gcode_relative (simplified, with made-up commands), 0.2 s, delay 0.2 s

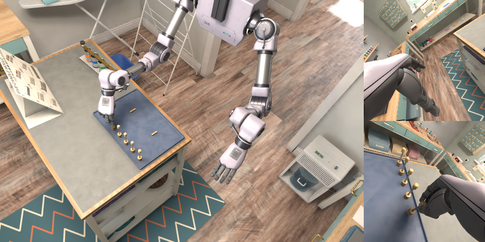R 657 -193 108, 0 0 -100, 81 58 0, 8, tips 14 36 125, 21 59 126, 5 59 125, -12 41 58, -27 38 54. L 592 425 292, 0 0 -100, -100 0 0, 96, tips 15 12 123, 26 -105 124, 5 -106 125, -16 -106 122, -40 -102 103. Base. Camera 1128 526 1292, -49 -30 -82, -63 77 9

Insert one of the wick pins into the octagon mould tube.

T1 G91 G1 X0.2 Y0.3 Z31.6 A0.0 B0.0 C0.0 S0.0
T1 M100 (index) 0.0 -1.1 0.0
T1 M100 (middle) 0.0 -1.4 -0.5
T1 M100 (ring) -0.1 0.9 -0.7
T1 M100 (little) -0.1 0.3 -1.1
